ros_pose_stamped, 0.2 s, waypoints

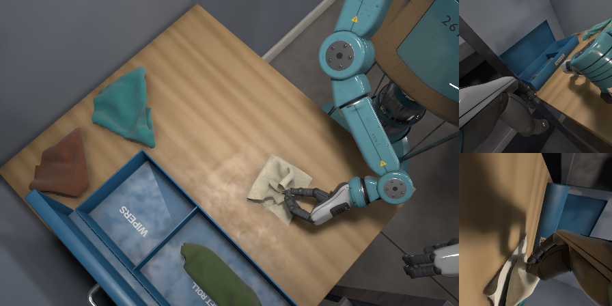R 499 -50 894, 14 -83 -54, 99 17 0, 0, tips 16 38 124, 22 53 125, 4 49 124. L 438 212 988, 10 -19 -98, -91 37 -17, 36, tips 15 -21 124, 21 -73 125, 4 -73 125. Base. Camera 724 -43 1773, -22 -20 -96, -70 72 1
right_pose: {position: {x: 0.4991, y: -0.0502, z: 0.8937}, orientation: {x: 0.565, y: 0.671, z: -0.310, w: 0.367}}
right_gripper: {position: 0.0000}
right_thumb: {thumb_x: 0.0158, thumb_y: 0.0384, thumb_z: 0.1242}
right_index: {index_x: 0.0217, index_y: 0.0526, index_z: 0.1249}
right_middle: {middle_x: 0.0041, middle_y: 0.0493, middle_z: 0.1245}
left_pose: {position: {x: 0.4381, y: 0.2117, z: 0.9880}, orientation: {x: 0.550, y: -0.828, z: 0.108, w: 0.009}}
left_gripper: {position: 0.0363}
left_thumb: {thumb_x: 0.0147, thumb_y: -0.0213, thumb_z: 0.1242}
left_index: {index_x: 0.0214, index_y: -0.0725, index_z: 0.1253}
left_middle: {middle_x: 0.0038, middle_y: -0.0727, middle_z: 0.1252}
base: {forward: 0.0000, left: 0.0000, turn_left: 0.000}

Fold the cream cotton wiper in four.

right_pose: {position: {x: 0.4989, y: -0.0479, z: 0.8896}, orientation: {x: 0.565, y: 0.671, z: -0.309, w: 0.367}}
right_thumb: {thumb_x: 0.0163, thumb_y: 0.0459, thumb_z: 0.1212}
right_index: {index_x: 0.0207, index_y: 0.0501, index_z: 0.1234}
right_middle: {middle_x: 0.0041, middle_y: 0.0513, middle_z: 0.1240}
left_pose: {position: {x: 0.4381, y: 0.2118, z: 0.9880}, orientation: {x: 0.550, y: -0.828, z: 0.109, w: 0.009}}
left_gripper: {position: 0.0366}
left_thumb: {thumb_x: 0.0148, thumb_y: -0.0211, thumb_z: 0.1242}
left_index: {index_x: 0.0214, index_y: -0.0726, index_z: 0.1253}
left_middle: {middle_x: 0.0038, middle_y: -0.0728, middle_z: 0.1251}
